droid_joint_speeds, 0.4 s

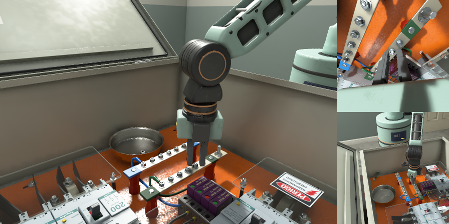R joints -10 74 -30 64 38 51 106, 717 -59 696, -1 0 -100, -75 66 1, 15. Torso joints 91. Camera 1042 218 1005, -61 -69 -39, -76 65 2

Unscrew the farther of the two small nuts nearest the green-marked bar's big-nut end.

[-0.05, 0.05, -0.11, 0.00, 0.15, 0.03, 0.69, 0.91, 0.000]
